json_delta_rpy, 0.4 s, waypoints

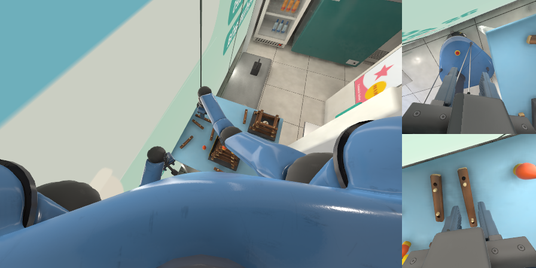R 602 -83 52, 0 0 -100, 83 -55 0, 33. L 265 161 84, 0 0 -100, 50 -86 0, 42. Base. Camera 90 -7 860, 41 -5 -91, -11 -99 0

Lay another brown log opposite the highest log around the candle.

{"right": {"position": {"x": -0.3, "y": 0.3, "z": -36.7}, "rotation": {"roll": 0.0, "pitch": -0.4, "yaw": 0.0}}, "left": {"position": {"x": 0.1, "y": 0.1, "z": 0.0}}}
